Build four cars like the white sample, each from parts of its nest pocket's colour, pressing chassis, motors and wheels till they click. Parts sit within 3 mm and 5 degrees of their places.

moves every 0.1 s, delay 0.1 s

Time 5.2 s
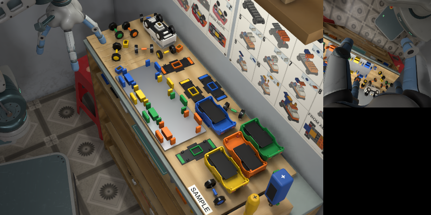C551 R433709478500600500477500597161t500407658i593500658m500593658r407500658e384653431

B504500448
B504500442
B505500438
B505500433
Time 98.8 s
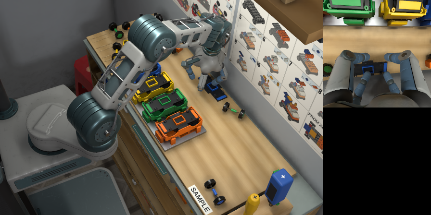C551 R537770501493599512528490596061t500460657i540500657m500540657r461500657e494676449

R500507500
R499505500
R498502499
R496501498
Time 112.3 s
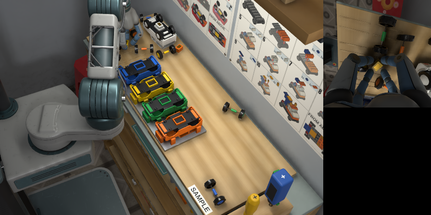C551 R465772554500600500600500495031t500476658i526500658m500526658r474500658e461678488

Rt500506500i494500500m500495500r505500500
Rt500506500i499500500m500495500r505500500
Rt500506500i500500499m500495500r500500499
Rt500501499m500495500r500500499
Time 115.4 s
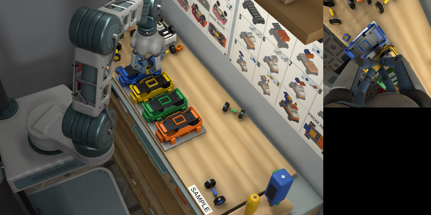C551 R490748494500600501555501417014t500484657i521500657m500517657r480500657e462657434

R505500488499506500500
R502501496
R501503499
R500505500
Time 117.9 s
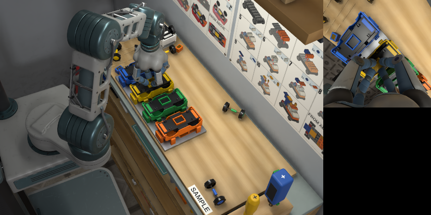C551 R491757489501600505549504413013t500484657i521500657m500517656r480500657e462657431

R500515499
R500508499
R500500499
R500497499
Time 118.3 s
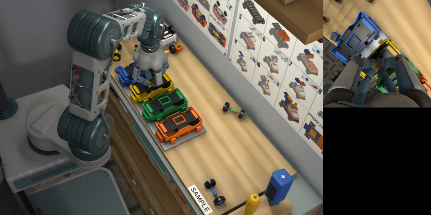C551 R491757489500600505549504413013t500484657i521500657m500517656r481500657e462657430

R500495500
hold
R500498500
R500499500
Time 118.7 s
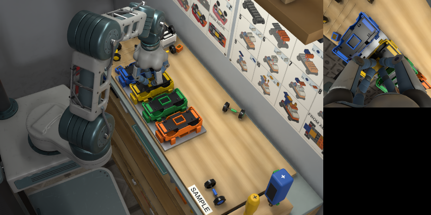C551 R491756489500600505549504413014t500484657i521500657m500517656r480500657e462657430

hold
hold
hold
R500503500t500517491i475500486m500478487r524500486
R500506500t500511494i483500492m500485492r517500492
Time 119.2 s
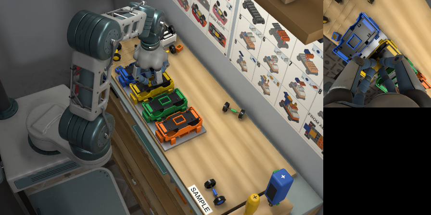C551 R491756489500600505549504413014t500484657i521500657m500517656r480500657e462657430

Rt500504499i494500498m500495498r506500498
R500500500t500499500i501500500m500501500r499500500
R500496499t500497500i503500500m500503500r497500500
R502491498500499500500t500501499i499500499m500500499r500500499
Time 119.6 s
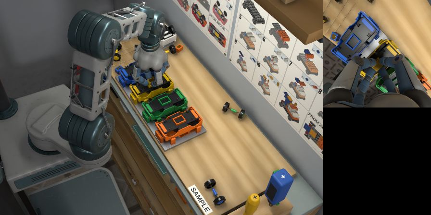C551 R491757489500600505549504413018t500482658i523500658m500519657r478500658e462657430

R507481495500497500500t500499499i501500499m500501499r499500499
R513475489500495500500t500490500i508500500m500508500r492500500
R523480480500490499500t500489500i506500500r493500500
R533490472500485499500m500507501
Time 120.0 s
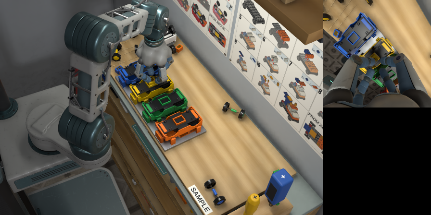C551 R495749486500600505554504416028t500477658i527500658m500523656r474500657e461656427

R541496465499482499500m500504501
R545499462499481498500t500499500
R546500460499480498500e511507490
R547501461500480498500
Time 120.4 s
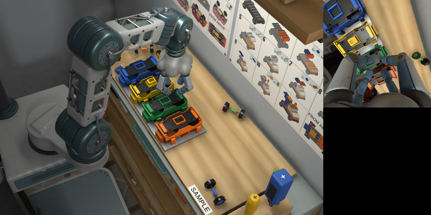C551 R513747471501600504574502433038t500471657i529500658m500528657r471500657e463656422

R546501460500480498500
R547500461499480497500
R546500461499479497500
R546500460499479497500
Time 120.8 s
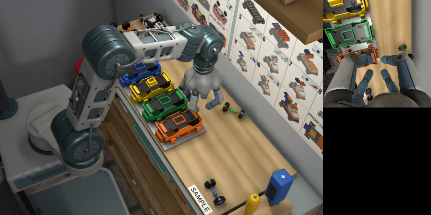C551 R533747454502600504591500458038t500471657i529500658m500528657r471500657e470659418

R547501460499480498500
R547501461498480498500
R546501462498480498500
R546500462499480497500e530521490
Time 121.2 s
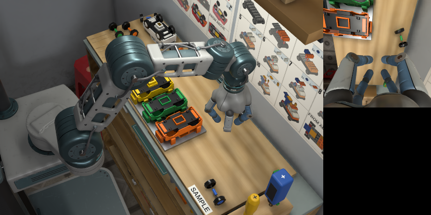C551 R553747437503600504599498486038t500471657i529500658m500528657r471500657e482664415

R546500461499480497500
R546501461498480497500
R546506463498480498500
R544513465498480498500
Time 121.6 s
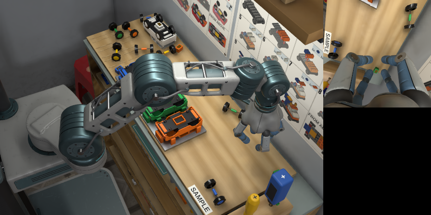C551 R572748420505600504599495516038t500471657i529500658m500528657r471500657e496674411

R538523469499484498500
R529531477499488498500
R518533487499492498500
R510529494499496498500
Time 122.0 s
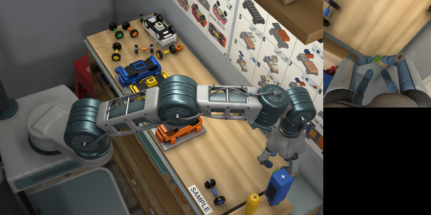C551 R586758408505600503593494537038t500471657i529500658m500528657r471500657e510688408

R504518499e502511498
R501509501e500505499
R500503501500500500500
R500501501
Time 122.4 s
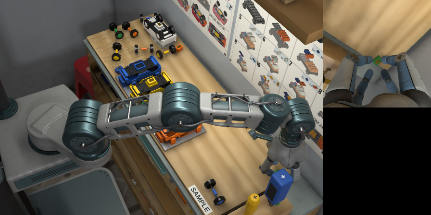C551 R588765407506600503592493539038t500471657i529500658m500528657r471500657e512694407

hold
hold
R501504501500501499500
R501509501500503499500
R501513501
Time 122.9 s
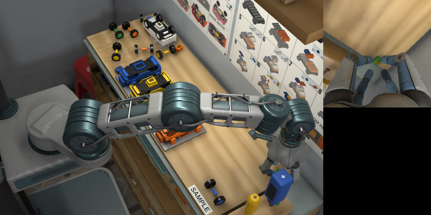C551 R588766407507600503592493539038t500471657i529500658m500528657r471500657e512694407

R502515501500502500500
R501513501
R501508501
R500503500
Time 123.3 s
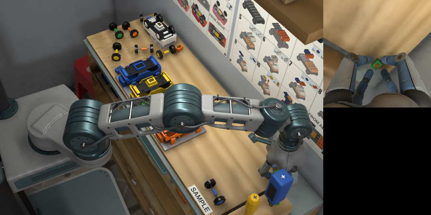C551 R589771408507600503593493536038t500471657i529500658m500528657r471500657e513696407

hold
Rt500505500i495500500m500495500r504500500
hold
Rt500505500i495500500m500495500
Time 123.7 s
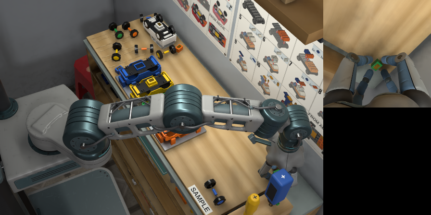C551 R589772408507600503593492536037t500472657i528500658m500528657r472500657e513696407

Rt500505500i495500500m500495500r504500500
Rt500505500i495500500m500495500r504500500
Rt500505500i495500500m500495500r504500500
Rt500505500i499500500m500495500r499500500
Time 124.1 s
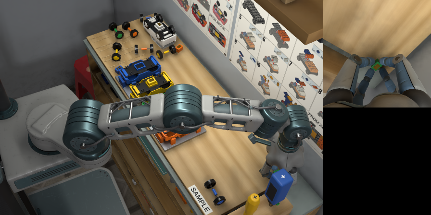C551 R589772408507600503593492536023t500479658i522500658m500521657r476500657e513696407

Rt500501500m500495500r499500500
Rm500495500
R500501500t500508496i487500494m500490495r512500495
Rt500516492i476500488m500480488r523500489
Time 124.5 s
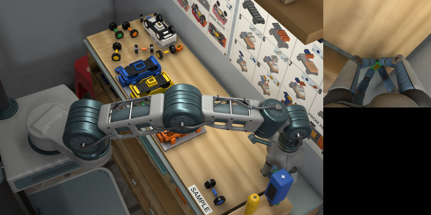C551 R589772408507600503593492536017t500481658i522500658m500517658r476500657e513696407

Rt500521488i469500481m500472481r530500483
Ri470500482
Rr528500484
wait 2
R500496500
R499491501
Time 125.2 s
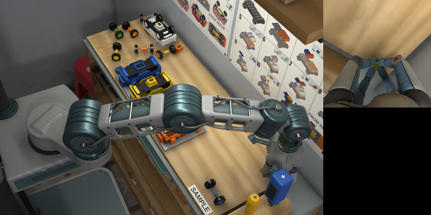C551 R589772408507600503593492536014t500483657i519500657m500516657r478500657e513696407

R494480505500503500500
R487469509500506500500
R476460517500511501500
R467458524500516501500e469463507
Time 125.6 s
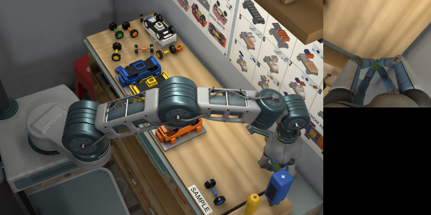C551 R585762410507600502595492530014t500483657i519500657m500516657r478500657e510690408

R459464531500519501500e462464508
R453474533500522501500
R451486535500523502500
R451495536500523502500
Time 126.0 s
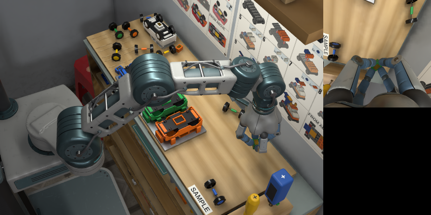C551 R568749423507600500600493501014t500483657i519500657m500516657r478500657e495674411

R452499536500523502500
R451499535500523501500
R451500535501523501500i471499483r528499484
R452500535501523501500
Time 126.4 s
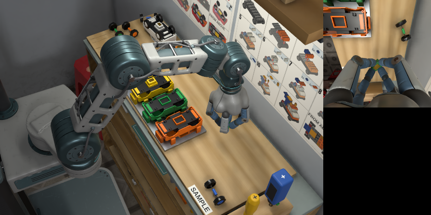C551 R547748438506600498594493468014t500483657i519500657m500516657r478500657e479664415

R452500535500523501500
R452500535500523501500i471499483r528499484
R452500535500523500500i471499483r528499484e478495504
R453500534500523500500i471499483r528499484
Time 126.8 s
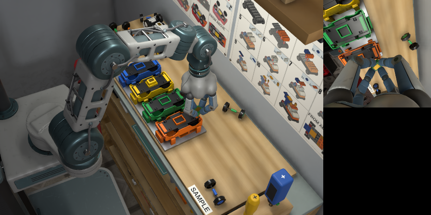C551 R526748453505600496578493438014t500483657i519500657m500516657r478500657e467659418

R454500533500522501500i471499483r528499484
R458500532500520501500i471499483r528499484
R468500524500516500500i471498483r528499484
R477500516500511500500i471498483m501473482r528499484
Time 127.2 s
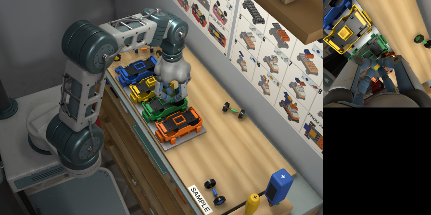C551 R508748466504600494556493417014t500483657i519500657m500516657r478500657e460657420

R488500509500506501500i471498483m501473482r528499484
R495500504i471498483m501473482r528498484
R499503501i471498483m501473482r528498484
R500505500501500500500i471498483m501473482r528498484
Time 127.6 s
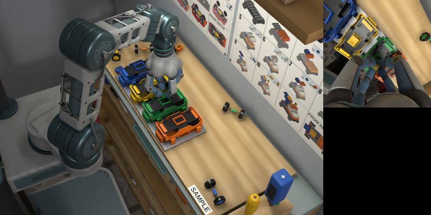C551 R503749469503600494549493413014t500483657i519500657m500516657r478500657e459657422

R500507500i471498483m501473482r528498484
R500506500i471498483m501473482r528498484
R500504500i471498483m501473482r528498484
Ri471498483m501473482r528498484
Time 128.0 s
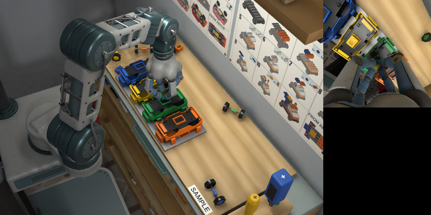C551 R503751469504600494549493413014t500483657i519500657m500516657r478500657e459657422

Ri471498483r528498484
Ri472498483r528498484
Rt500519490i472498483r528498484
R500503501498500500500i472498483r528498484
R501505501497500499500i472498483r528498484
R501506501i472498483m501473482r528498484
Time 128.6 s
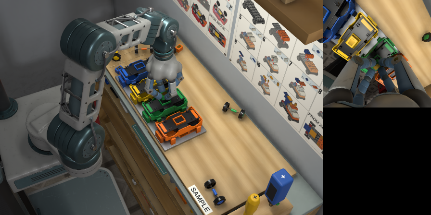C551 R503752469504600494549493413014t500483657i519500657m500516657r478500657e459657423

R500506500i472498483m501473482r528498484
R500506500i472498483m501473481r528498484
R500506500i472498483m501472481r528498484
R500506500i472497483m501473482r528498484
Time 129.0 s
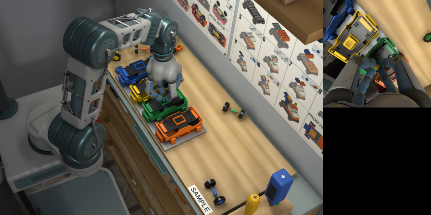C551 R503754470504600492549491413014t500483657i519500657m500516657r478500657e460658424

R500506500i472497483m501473482r528498484
Ri472497483m501473482r528497484
Ri472497483m501473482r528497484
Ri472497483m501473482r528497484
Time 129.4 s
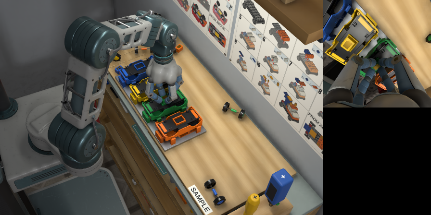C551 R503757470504600492549491413014t500483657i519500657m500516657r478500657e461658425

Ri472497483m501473481r528497483
R500501500i472497483m501473481r528497483
R500505500i472497483m501473481r528497483
R500510499i472497483m501473482r528497484
R500513499i472497483m501473482r528497484
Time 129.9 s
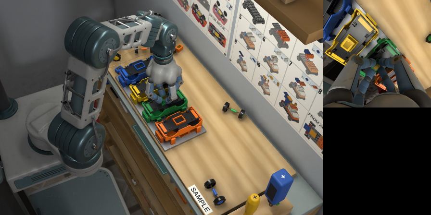C551 R503757470505600492549491413014t500483657i519500657m500516656r479500656e461658425

R500516499t500519489i471500482m500473483
R500516500
R500515500
R500507500
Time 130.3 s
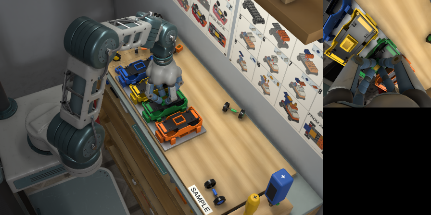C551 R503757470505600493549491413013t500484656i519500657m500516656r479500656e461658425

R500499500
R500496500
R500494500
hold
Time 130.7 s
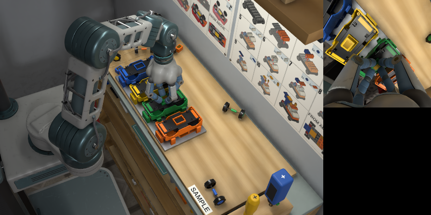C551 R503756470504600492549491413014t500483657i519500657m500516657r479500656e461658425

R500498500
hold
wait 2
R500504500t500510495i485500492m500486492r515500493
R500507500t500501500i499500500m500501500r499500500
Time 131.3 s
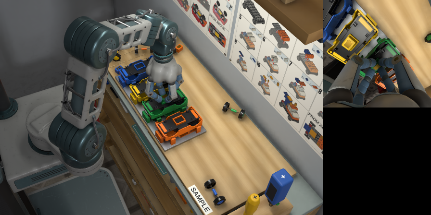C551 R503755470504600492549491413014t500483657i519500657m500516657r479500656e461658425

R500506500t500498500i502500500m500502500r498500500
R500501500t500496500i504500500m500504500r496500500
R500497500t500490500i508500500m500510500r492500500
R500491500t500496500i502500500m500504500r498500500
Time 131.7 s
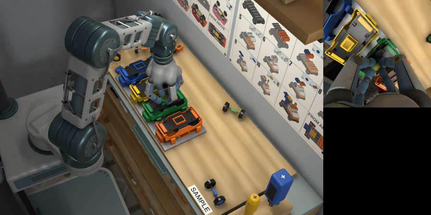C551 R503757470504600492549491413019t500481657i522500657m500519657r476500657e461658425

R498481502500499500500t500492500i506500500m500509500r494500500
R495476505500498500500i505500500r498500500
R488480514499495500500
R481489523498492500500
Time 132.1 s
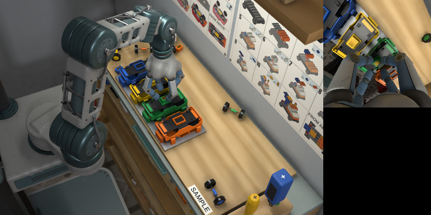C551 R502750471505600492550491414037t500472657i528500657m500528657r470500657e459657423

R472496534498488500500
R465499542498486499500e497504523
R461500545497484499500e497506529
R459501546497483500500e497506533
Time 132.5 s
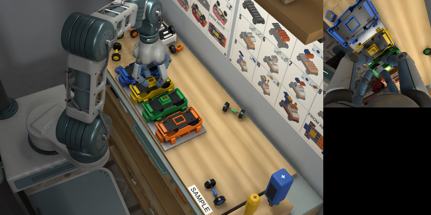C551 R491747484507599490563488423041t500470657i531500657m500530657r470500657e458657430

R460501547497483500500
R460501546497484500500
R461504546497484500500
R463508544497484500500
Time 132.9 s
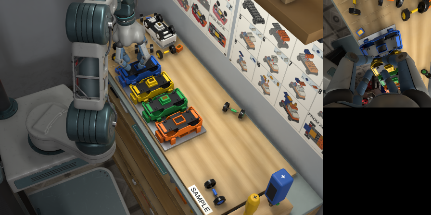C551 R474747503510599487580484442041t500470657i531500657m500530657r470500657e457660445

R468518537498487500500
R476527529499490500500
R486530517499494500500
R493528508500497500500
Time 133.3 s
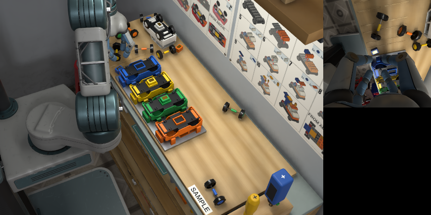C551 R460754519513598486590482459041t500470657i531500657m500530657r470500657e453665462

R498519503
R500509500
hold
R500501499
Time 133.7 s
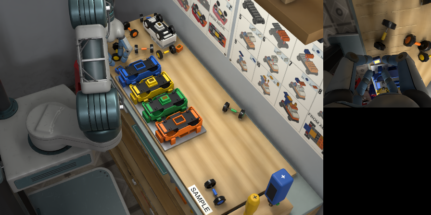C551 R459763522514598486591482462041t500470657i531500657m500530657r470500657e452668467

hold
R500500500
R500501500
R500505499
R501510497500499501500
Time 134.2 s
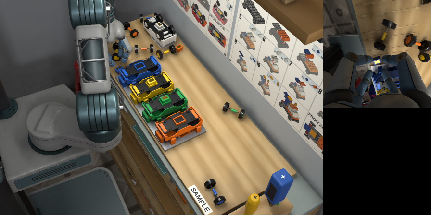C551 R459763522513598486591482461041t500470657i531500657m500530657r470500657e453668466

R501514496
R501516497
R501514498
R502510498
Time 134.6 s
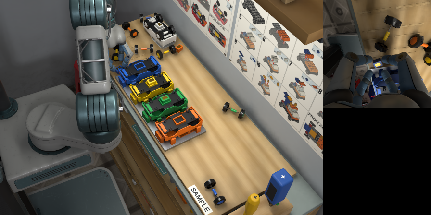C551 R459769520513598486591483462041t500470657i531500657m500530657r470500657e453669467

R502506498
R501504499t500504500i495500500m500496500r504500500
R501503499
Rm500497501r504500501
